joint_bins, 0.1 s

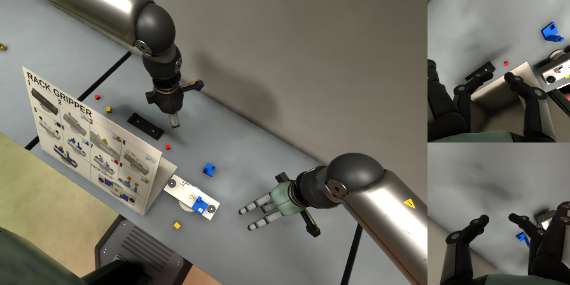R joints 107 56 -121 118 -72 1 -1, 450 -298 990, -1 0 -100, -87 49 1, 35, tips 0 -27 145, 23 101 131, 0 26 146, -23 101 131. L joints 107 22 -117 104 -65 11 -139, 501 88 1010, -1 -2 -100, -64 -76 2, 19, tips 0 19 145, 23 -102 129, 0 -18 146, -23 -102 129. Torso joints 828. Base. Camera 274 -121 1582, 37 10 -93, 51 -85 11

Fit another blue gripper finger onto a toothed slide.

122 113 133 125 129 127 163 72 128 128 128 128 128 128 128 128 128 128 128 128 128 142 123 133 131 125 135 39 128 128 128 128 128 128 128 128 128 128 128 128 128 128 128 128
